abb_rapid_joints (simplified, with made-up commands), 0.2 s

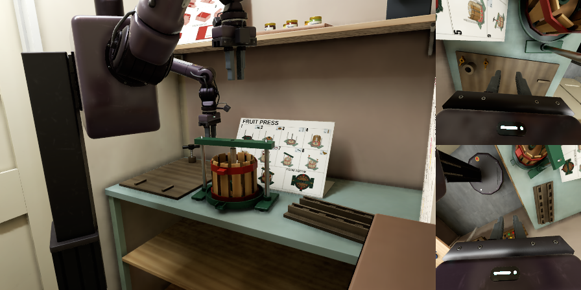R joints 158 39 -115 127 -77 53 75, 333 -141 481, 0 0 -100, 99 12 0, 20. L joints 111 60 -128 98 -68 8 68, 473 355 196, 0 0 -100, -85 -53 0, 32. Torso joints 854. Base. Camera -75 -865 495, 42 88 -23, 90 -44 -5
T_ROB_R: MoveAbsJ [158.2,39.4,-114.9,127.0,-77.1,53.0,75.2], v10, fine, tool0;
T_ROB_R: g_MoveTo 19.8;
T_ROB_L: MoveAbsJ [110.9,59.6,-128.5,97.8,-68.4,7.7,68.4], v10, fine, tool0;
T_ROB_L: g_MoveTo 32.4;
Set_torso [853.5];
Set_base [0.0,0.0,0.0];

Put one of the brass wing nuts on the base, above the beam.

T_ROB_R: MoveAbsJ [158.1,39.3,-114.9,126.9,-77.1,52.9,75.2], v10, fine, tool0;
T_ROB_L: MoveAbsJ [102.8,61.8,-125.2,90.7,-65.9,5.9,59.3], v300, fine, tool0;
Set_base [0.0,-0.1,0.0];
